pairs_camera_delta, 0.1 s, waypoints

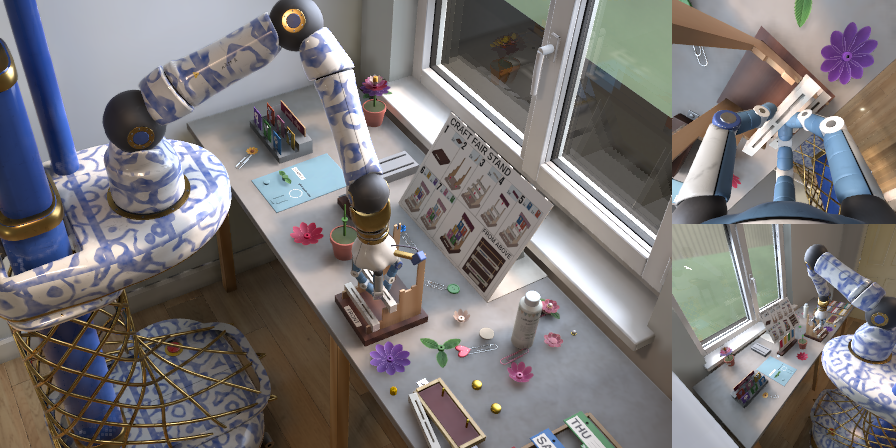R 85 131 1667, 10 74 66, -80 45 -38, 9, tips 0 -18 147, 3 9 142, -8 7 144. Base. Camera 1320, 0 -73 -69

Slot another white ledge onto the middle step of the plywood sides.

position x=+0 y=+8 z=+8 rotation rx=+0.0 ry=+0.0 rz=+0.0 grip=-9 thumb thumb_x=+1 thumb_y=+18 thumb_z=-8 index index_x=-7 index_y=-12 index_z=-7 middle middle_x=+12 middle_y=-9 middle_z=-8 | base forward=+0 left=+0 turn_left=+0.1
